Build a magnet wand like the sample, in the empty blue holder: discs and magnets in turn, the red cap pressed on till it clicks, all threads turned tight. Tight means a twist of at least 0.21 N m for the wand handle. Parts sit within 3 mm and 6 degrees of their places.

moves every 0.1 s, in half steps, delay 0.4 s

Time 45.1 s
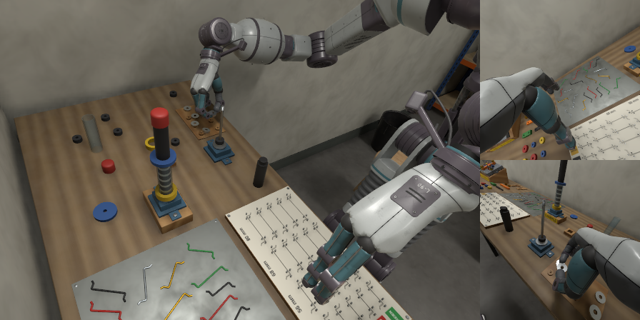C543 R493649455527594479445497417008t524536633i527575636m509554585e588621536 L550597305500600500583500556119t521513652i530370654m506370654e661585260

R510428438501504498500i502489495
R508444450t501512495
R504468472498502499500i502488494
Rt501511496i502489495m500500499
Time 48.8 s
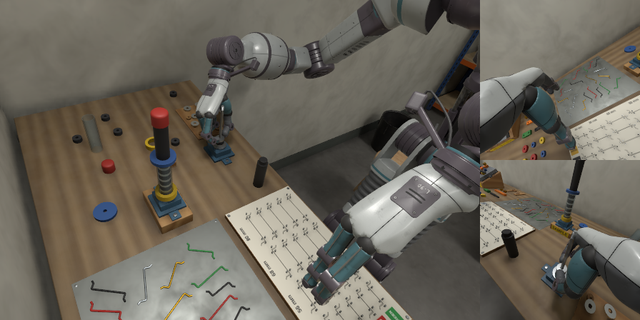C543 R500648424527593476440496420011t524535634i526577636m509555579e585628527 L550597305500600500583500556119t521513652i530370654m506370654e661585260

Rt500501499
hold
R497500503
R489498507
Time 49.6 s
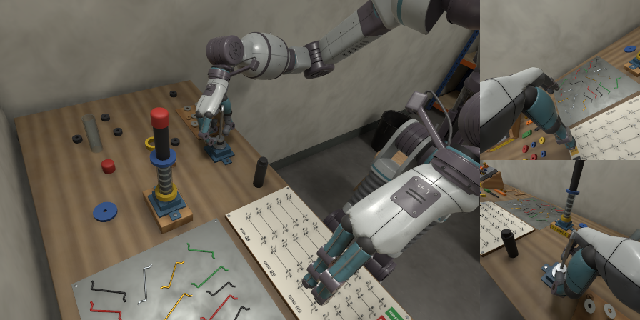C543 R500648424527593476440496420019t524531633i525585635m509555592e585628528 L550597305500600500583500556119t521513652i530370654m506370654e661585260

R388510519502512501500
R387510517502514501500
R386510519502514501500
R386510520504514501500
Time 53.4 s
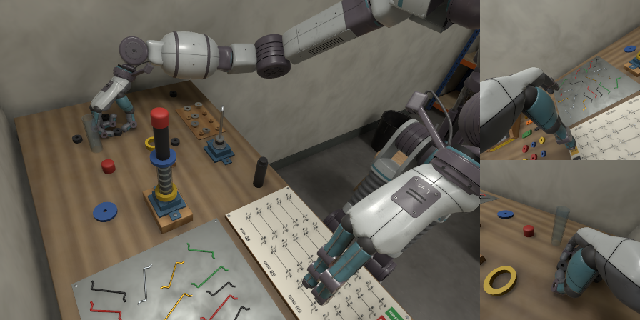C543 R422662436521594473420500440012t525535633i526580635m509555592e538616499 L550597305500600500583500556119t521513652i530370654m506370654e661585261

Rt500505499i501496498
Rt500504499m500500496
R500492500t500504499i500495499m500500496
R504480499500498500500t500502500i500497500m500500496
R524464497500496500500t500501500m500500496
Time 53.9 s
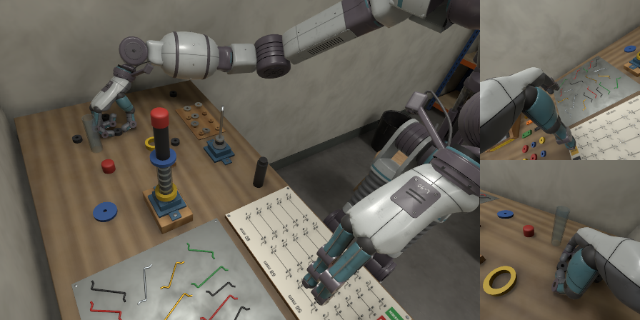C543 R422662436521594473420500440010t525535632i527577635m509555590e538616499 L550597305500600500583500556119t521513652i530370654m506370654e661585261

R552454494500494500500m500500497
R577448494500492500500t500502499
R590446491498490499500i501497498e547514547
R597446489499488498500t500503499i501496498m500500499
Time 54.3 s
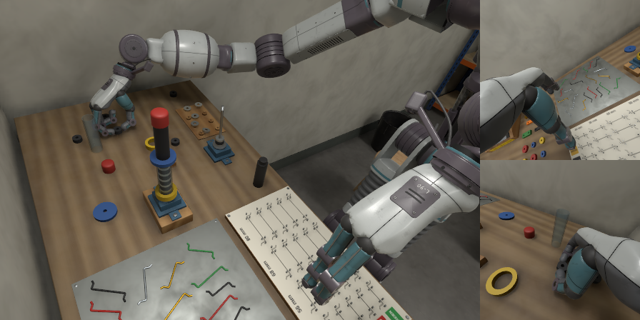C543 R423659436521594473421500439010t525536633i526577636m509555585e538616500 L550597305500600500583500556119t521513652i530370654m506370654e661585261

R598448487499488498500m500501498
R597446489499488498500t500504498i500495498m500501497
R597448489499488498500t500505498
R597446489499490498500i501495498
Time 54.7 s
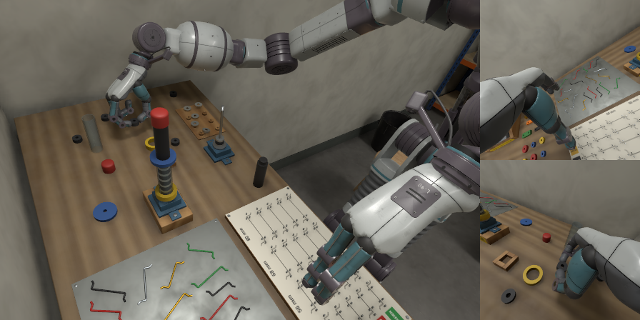C543 R439648434521594474424499435009t525536633i527576635m509555583e546618509 L550597305500600500583500556119t521513652i530370654m506370654e661585261

R597446489501490498500m500500499
R600446488501488496500
R598446487499488496500e528500525
R597446489499488498500
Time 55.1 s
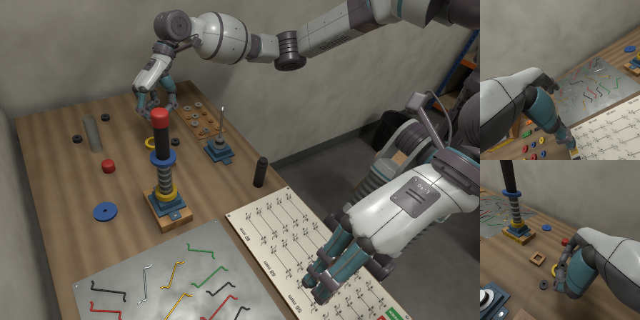C543 R457638432523594476429499430009t524536633i526576635m509556580e556619519 L550597305500600500583500556119t521513652i530370654m506370654e661585261

R595448488499488498500
R584452491499490498500
R565464492499492498500
R537480496
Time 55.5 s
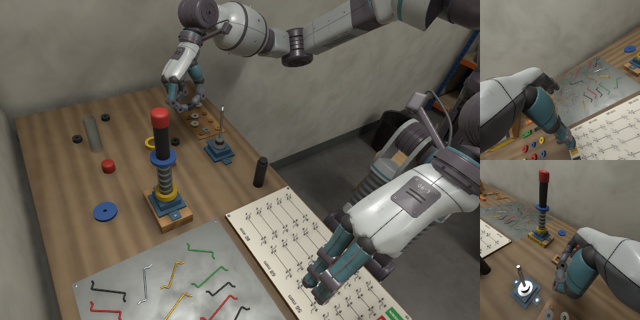C543 R480626429525594478435500424009t524537633i527576635m509556579e563618526 L550597305500600500583500556119t521513652i530370654m506370654e661585261

hold
R500500500501498498500t501503499i501496498
Rt500501500i500497499
R500500500501500498500i500498499m500499502
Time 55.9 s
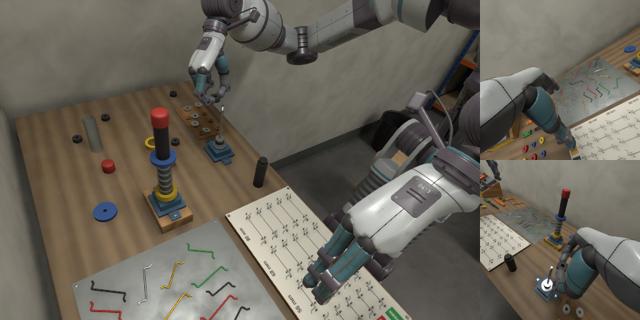C543 R496617427526594479440499420009t524537633i527576635m509556579e568617530 L550597305500600500583500556119t521513652i530370654m506370654e661585260

Rm500499503
Rm500499503
Rm500500503
hold
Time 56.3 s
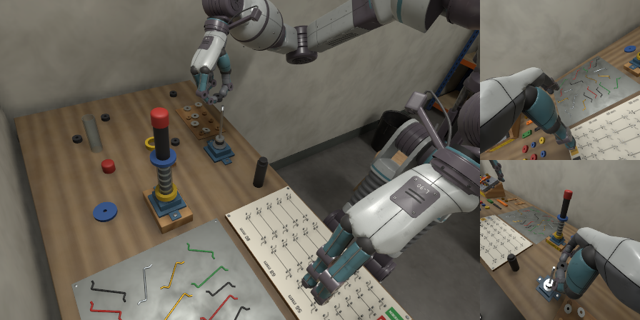C543 R496617427527594480440500420010t525536633i526576635m509556579e568617531 L550597305500600500583500556119t521513652i530370654m506370654e661585260

hold
R514504489
R524508482
R521512485
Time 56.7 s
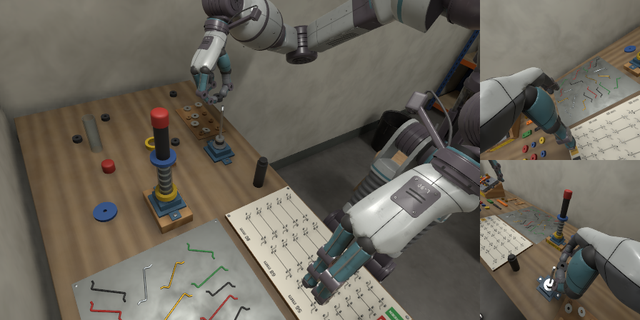C543 R497617427528594480440500420010t524536633i526577635m509555583e568617531 L550597305500600500583500556119t521513652i530370654m506370654e661585260

R511512493
R502514499
R500520500
R498538499e521518494
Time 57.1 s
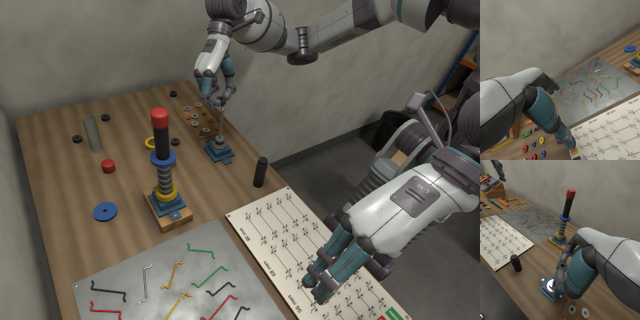C543 R500618425528594480440500420010t524536633i526577635m509555584e568618530 L550597305500600500583500556119t521513652i530370654m506370654e661585260

R500558500e529524492
R500572500e535524494
R500574500e535520494
R500574500e533520493
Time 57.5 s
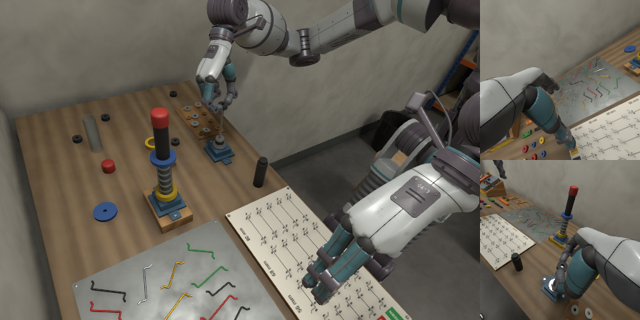C543 R500621425528594480440500420010t524536633i526577635m509555584e570619530 L550597305500600500583500556119t521513652i530370654m506370654e661585261

R499572502e531518494
R499556502
R500532500
R502516501
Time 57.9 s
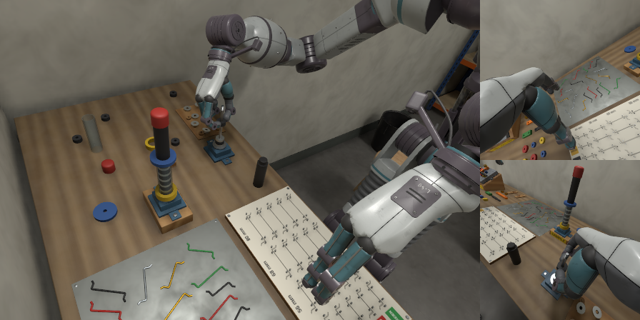C543 R500636424528594480440500420010t524536633i526577635m509555584e577624529 L550597305500600500583500556119t521513652i530370654m506370654e661585260

hold
hold
hold
hold
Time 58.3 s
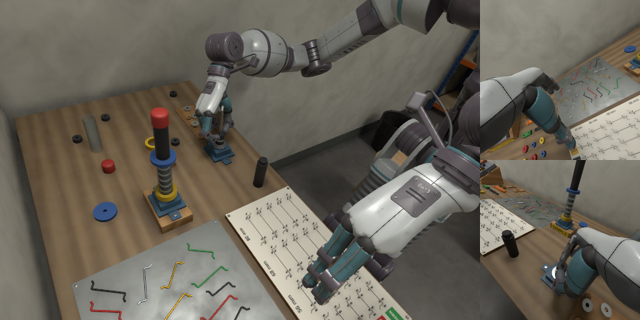C543 R500647425528594480440500420010t524536633i526577635m509555584e582627528 L550597305500600500583500556119t521513652i530370654m506370654e661585260

Rt500501500i500499500
Rt500499500i500501500
hold
Rt500499500i500501500
Rt500499500i500501500
Rt500497500i499503500
Rt500494500i499507499m500500503
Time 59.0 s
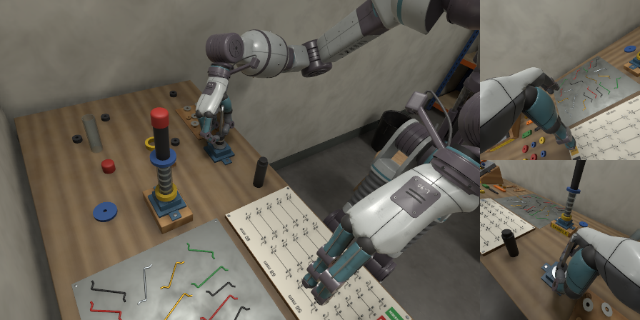C543 R500647425528594480440500420011t524535633i526578636m509555584e582627528 L550597305500600500583500556119t521513652i530370654m506370654e661585260

Rt500496500m500499506
Rt500499500m500500507
Rt500501500
Rm499500503
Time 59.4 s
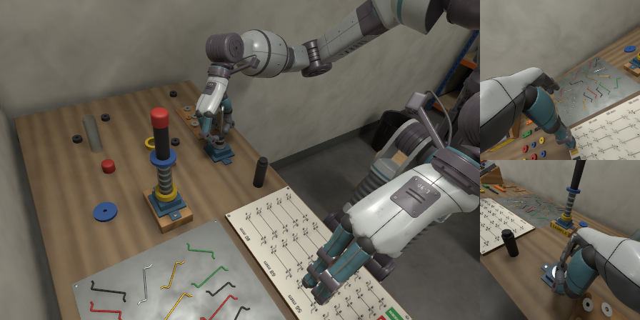C543 R500647425528594480440500420013t524533633i526579636m509555584e582627528 L550597305500600500583500556119t521513652i530370654m506370654e661585260

R498500499
R490498505
R481498513m500500501
R466498532
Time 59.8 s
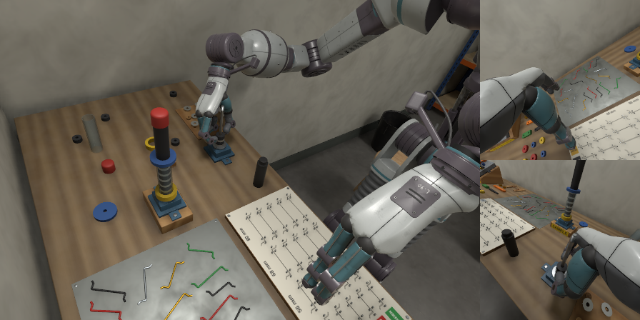C543 R500647425528594480440500420020t524530633i525585635m509555591e582627528 L550597305500600500583500556119t521513652i530370654m506370654e661585260

R454502551500498500500
R446508570498496501500
R445516582497494503500e495486515
R447520587497494503500e496488513
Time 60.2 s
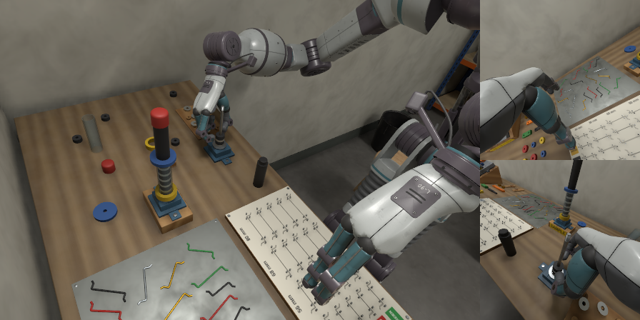C543 R498646427528594480440500420019t524530633i525585635m508554593e581626528 L550597305500600500583500556119t521513652i530370654m506370654e661585260

R448518585498494501500e490484512
R456514572499494502500
R465512556499496502500
R483510530
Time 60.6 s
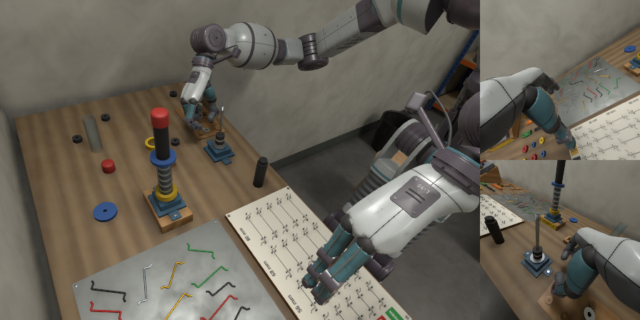C543 R487649442527594479443498418019t524530633i525585635m508554593e579623531 L550597305500600500583500556119t521513652i530370654m506370654e661585260

R493502510
hold
hold
hold
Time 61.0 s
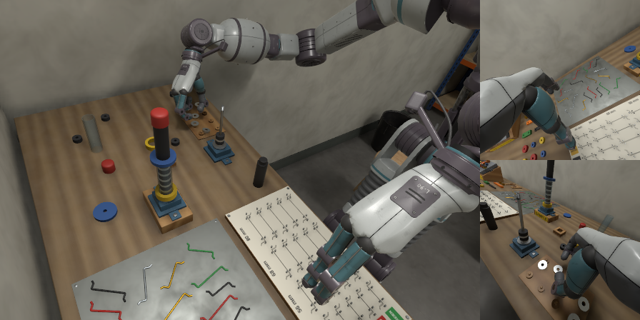C543 R478652456527594478446496416019t524530633i525585635m508554593e577620533 L550597305500600500583500556119t521513652i530370654m506370654e661585261

hold
hold
R506516485
R510530472
R509538476
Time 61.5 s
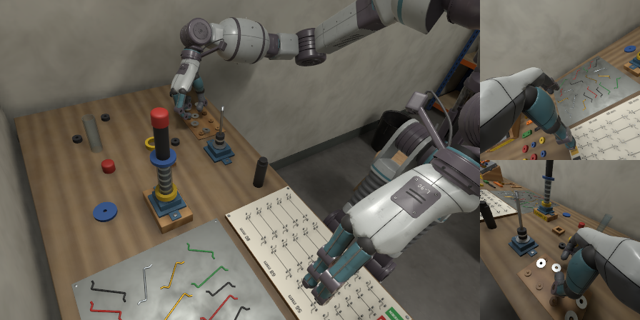C543 R478652456527594479446496416019t524530633i525585635m508554593e577619534 L550597305500600500583500556119t521513652i530370654m506370654e661585261

R503532488
R501520496
hold
hold
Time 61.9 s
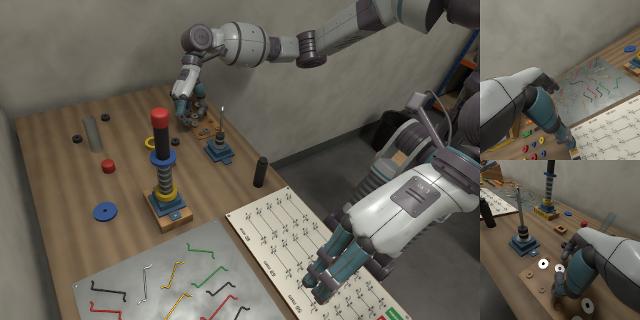C543 R479656453527594479446497416019t524530633i525585635m508554593e578621532 L550597305500600500583500556119t521513652i530370654m506370654e661585261

hold
Rt500502500i500499501
Rt500505500i501496501
Ri501495500
Ri501494500
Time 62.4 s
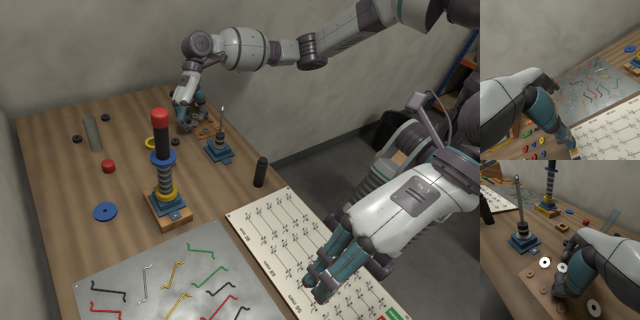C543 R480659452527594479446496416019t524530633i525585635m508554593e578622531 L550597305500600500583500556119t521513652i530370654m506370654e661585261

Rt500502500i500495500
Ri500495500
Rt500502500i501495500
Rt500503500i501495500
Rt500502498i500497498m500500499
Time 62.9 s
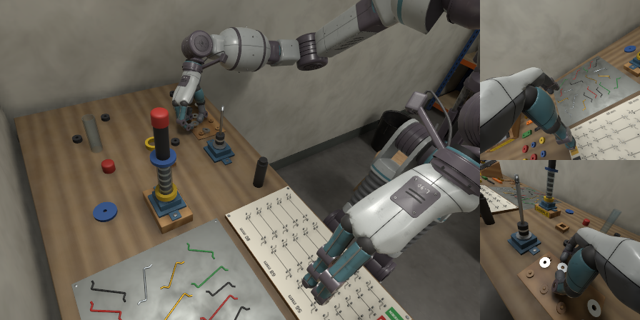C543 R480659452527594479446496416012t524535633i526580635m508554593e579622531 L550597305500600500583500556119t521513652i530370654m506370654e661585261

Rm500500497
Rt500504498i500495498m500500496
R500492500t501505499m500500496
R502480499i501494498m500500496
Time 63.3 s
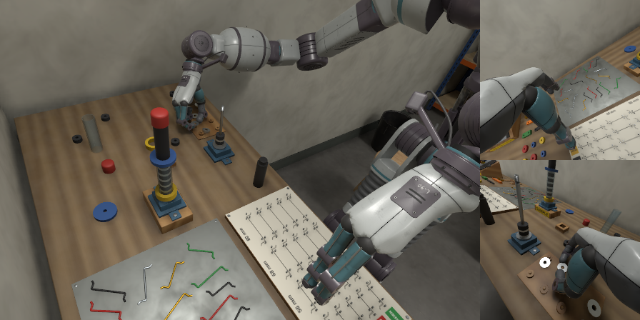C543 R480659452527594479446496416008t524536634i527575636m508554593e578622531 L550597305500600500583500556119t521513652i530370654m506370654e661585261

R510460486t500506498m500500496
R519440472m500500496
R529424458502502499500t500506498m500500496
R536416448502504499500t500507498i501493497m500500496
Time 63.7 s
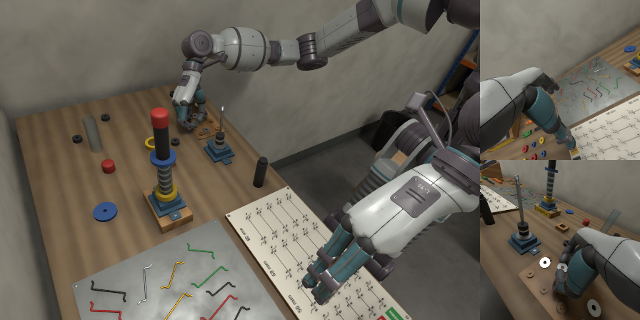C543 R480659452527594479446496416008t524536633i526575636m508554589e578622531 L550597305500600500583500556119t521513652i530370654m506370654e661585261

R539414445501506498500t501508497i502492496m500500496e485494500
R539414445501506498500t501508497i502491496m500501497e481496494
R539416445501504498500t501509497i502490495
R537416446501504498500i502489494
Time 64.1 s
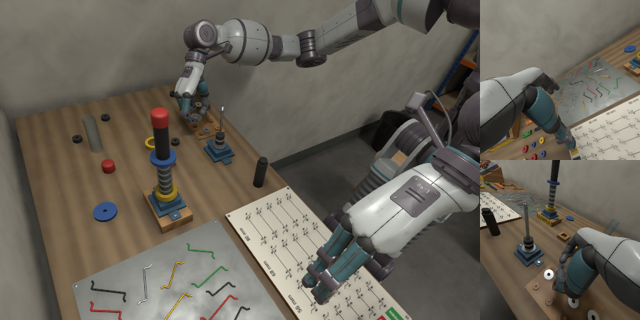C543 R483647447527594479445497416008t524537633i526575636m508554583e577620533 L550597305500600500583500556119t521513652i530370654m506370654e661585261

R533428453t501509497i502488494
R526444462501502498500i502488493
R514468479t501510497i502487493
R506488493
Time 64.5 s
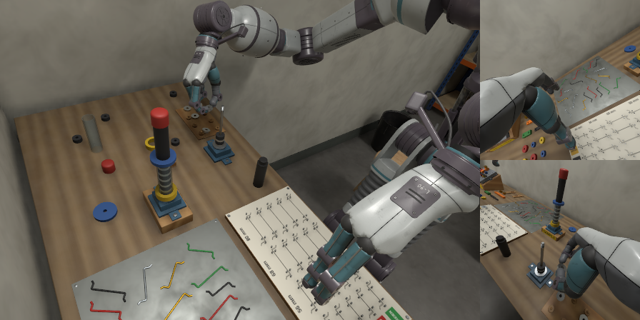C543 R491629435526594480442499419006t525539633i527575637m508555579e573618533 L550597305500600500583500556119t521513652i530370654m506370654e661585260

Rt500508497i501488493
Rt500504499i501491495m500501499
Rt500503500i502492495
hold
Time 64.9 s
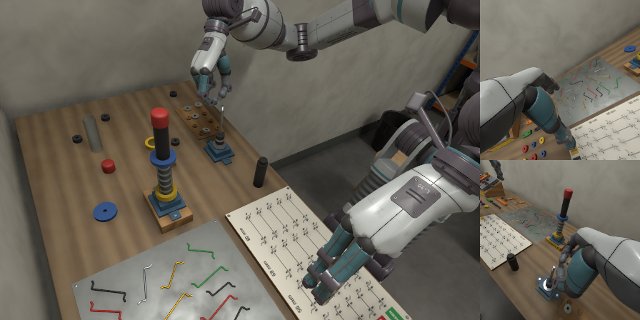C543 R497617427527594480440500420006t525539632i527575637m508555579e567615533 L550597305500600500583500556119t521513652i530370654m506370654e661585260

hold
R502500499498500506500
R505498497497500512500
R507498498497500516500
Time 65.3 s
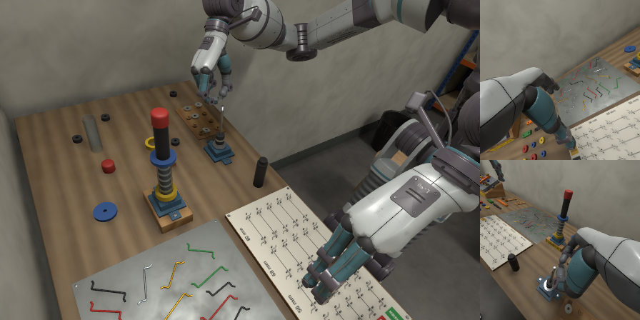C543 R497617427527594480440500420007t525539633i526575637m508556578e567615533 L550597305500600500583500556119t521513652i530370654m506370654e661585260

R507496496497500518500
R507498496497500516500
R507498496495500515500
R505498497495500515500
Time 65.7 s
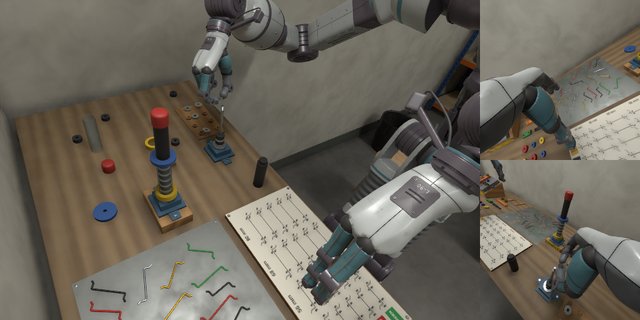C543 R497617427523595479440497420008t525538634i527575636m508556578e569616533 L550597305500600500583500556119t521513652i530370654m506370654e661585260

R507498498497500518500
R507498498497500518500
R507498496497500516500
R506498495495500515500
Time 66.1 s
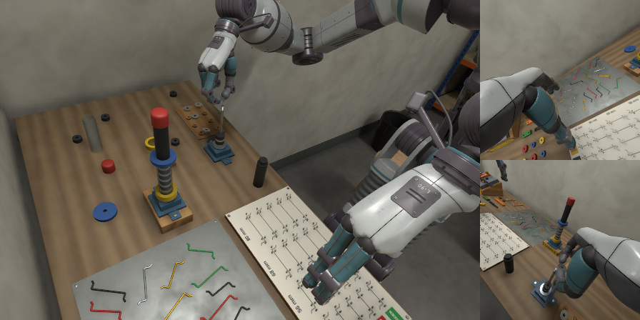C543 R498616426512597477441488420008t525538634i527575636m508556578e575619533 L550597305500600500583500556119t521513652i530370654m506370654e661585260

R507498498495500515500e534520491
R507500498497500518500
R507500498497500516500
R507508498496500513500
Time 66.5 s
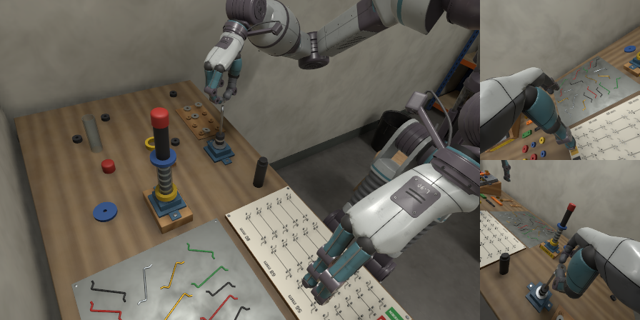C543 R499616425500597474443479420008t525538634i527575636m508556578e581622533 L550597305500600500583500556119t521513652i530370654m506370654e661585260

R504516499497500510500
R502518499498500506500
R501514498
R500514500
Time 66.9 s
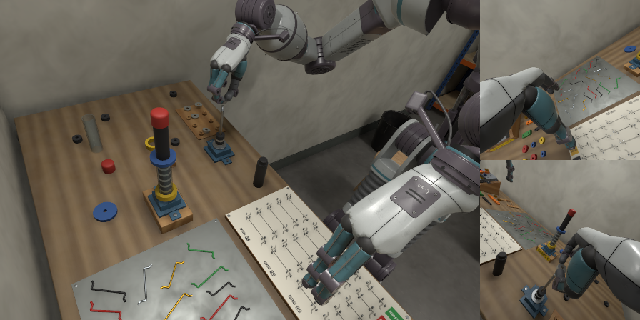C543 R500615424488595472446470421008t525538634i527575636m508556578e588626531 L550597305500600500583500556119t521513652i530370654m506370654e661585260

R500514500
hold
hold
hold
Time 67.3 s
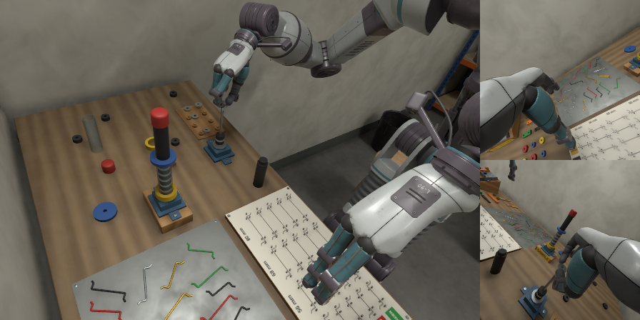C543 R500618424484594471448467421008t525538634i527575636m508556578e593628530 L550597305500600500583500556119t521513652i530370654m506370654e661585260

R498504499502500492500
R496508499505500483500
R496510501507500477500
R496510501505500474500
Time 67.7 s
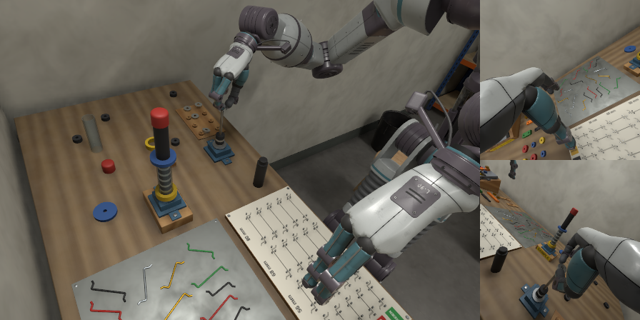C543 R500620424484594471448467421008t525538634i527575636m508556578e594628530 L550597305500600500583500556119t521513652i530370654m506370654e661585260

R496510499505500474500
R496510499505500476500
R496510499505500476500e462490495
R496510499505500474500e462490493
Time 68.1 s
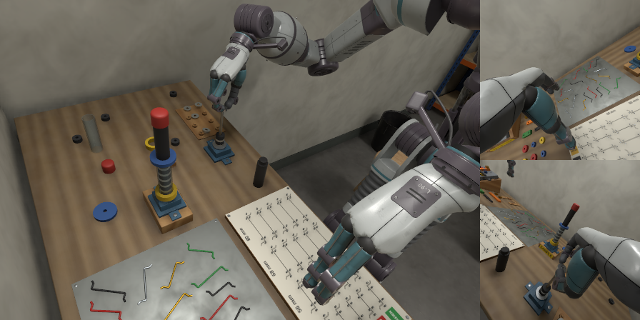C543 R500622424493596473445474421008t525538634i527575636m508556578e589626531 L550597305500600500583500556119t521513652i530370654m506370654e661585260

R496512499505500474500
R494516500505500476500
R498538501503500484500
R500558500502500492500
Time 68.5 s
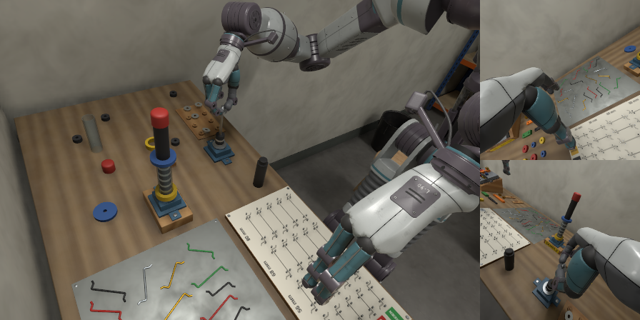C543 R500624424509597476442485420008t525538634i527575636m508556578e580623531 L550597305500600500583500556119t521513652i530370654m506370654e661585260

R500570500t501506498
R500568500
R499554502
R500534500t500506498
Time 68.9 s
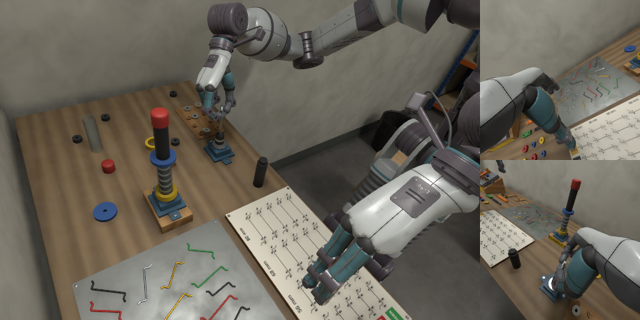C543 R500628424526594479440499420008t525537634i527574636m508556578e574621530 L550597305500600500583500556119t521513652i530370654m506370654e661585261

R500518500
hold
hold
Rt500505498i500495497
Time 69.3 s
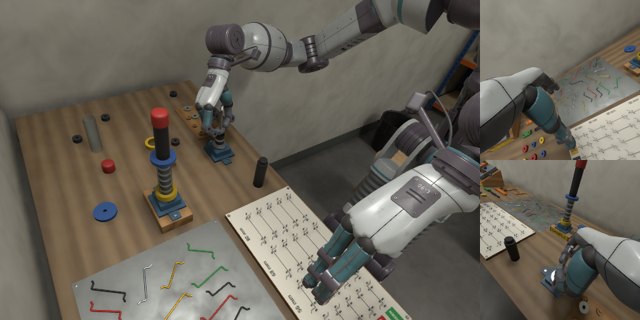C543 R500641424527594480441500420008t525537634i527574636m508556578e579624529 L550597305500600500583500556119t521513652i530370654m506370654e661585261

Rt500502499i500498499
Rt500499500i501500500
Ri501501500
Rt500499500i500501500
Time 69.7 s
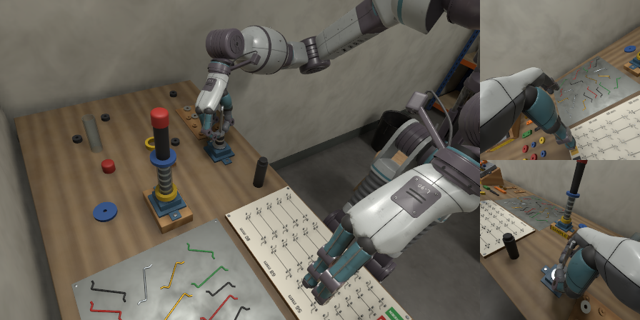C543 R500643424527594480440500420008t525537634i527574636m508556578e580625529 L550597305500600500583500556119t521513652i530370654m506370654e661585261

Rt500498500i499502500
Rt500496500i499503500
R500498500t500494500i499508500m500499504
Rt499494500i499509500m500499507
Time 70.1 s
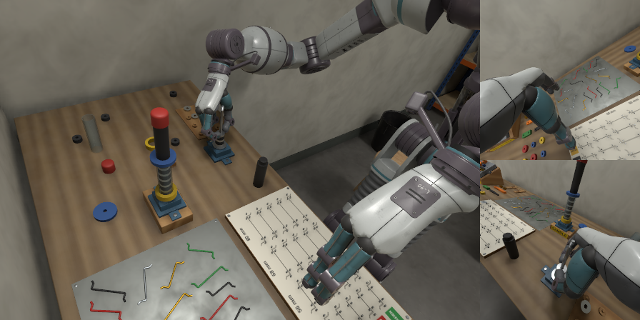C543 R500644424527594480440500420009t526536634i528575636m508556578e580625529 L550597305500600500583500556119t521513652i530370654m506370654e661585261

Rt499498500m500500507
Rm500500507
Rt499502500m500499506
Rm500499506
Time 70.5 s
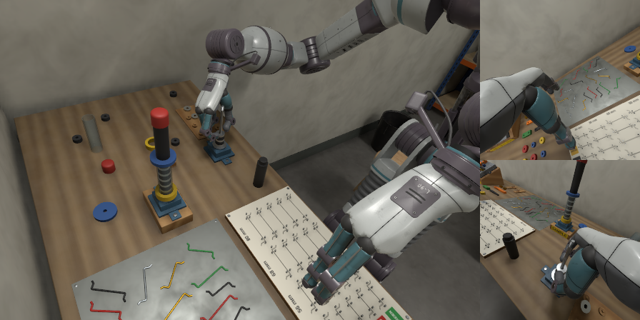C543 R500643424527594480440500420017t526531634i526581636m508556581e580625529 L550597305500600500583500556119t521513652i530370654m506370654e661585261

Rt500501499
hold
R497500503
R489498507e499504496
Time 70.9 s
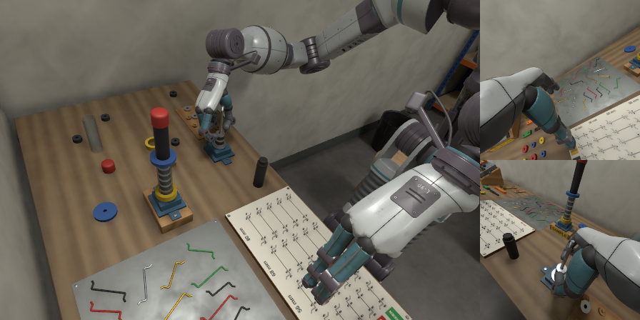C543 R500643424527594480440500420020t524530634i526586636m508555590e580625529 L550597305500600500583500556119t521513652i530370654m506370654e661585261

R470496518
R446496528500502500500
R419500528500504500500
R400506521500508500500
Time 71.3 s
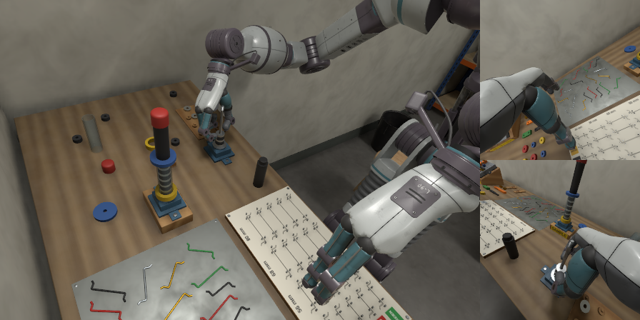C543 R500643424527594480440500420019t524531633i526586636m508554593e580624529 L550597305500600500583500556119t521513652i530370654m506370654e661585261

R392508514500510500500
R392508514499510502500
R392506514499510502500
R391508516499510502500
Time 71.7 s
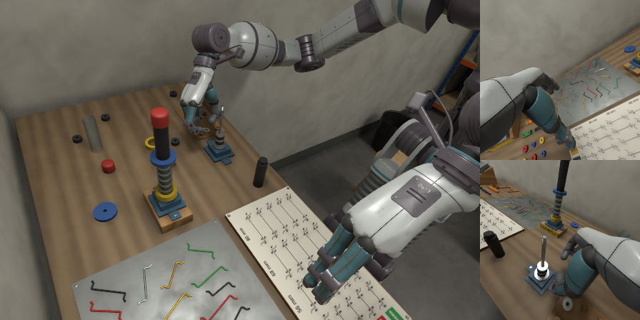C543 R489643429527594480439500420019t524531633i526586636m508554593e575623528 L550597305500600500583500556119t521513652i530370654m506370654e661585261

R391508516501510502500e439488459
R391508516501510502500e438486455
R392508514501510502500
R392508514501510502500
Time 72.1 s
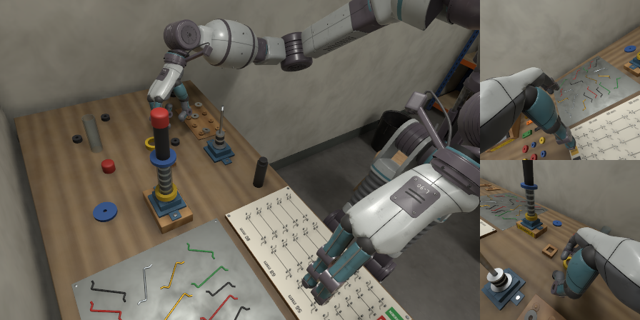C543 R464645433526594477434500425019t524531633i526586636m508555593e562620522 L550597305500600500583500556119t521513652i530370654m506370654e661585260

R394510514501510502500
R392508512501510502500
R391512501501510502500
R391516487501510502500
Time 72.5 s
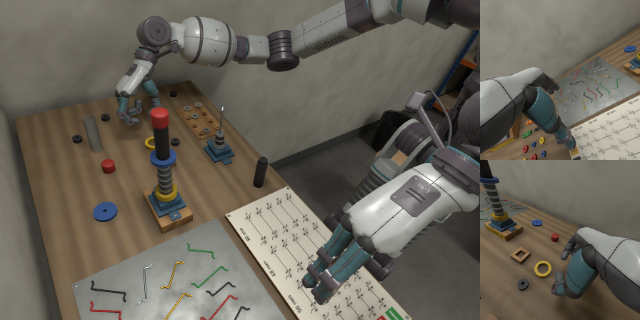C543 R441646436524594475429500430019t524531633i526586636m508555593e548617513 L550597305500600500583500556119t521513652i530370654m506370654e661585260

R396522469501510502500
R404524459501508502500
R421522458501508502500
R438518463
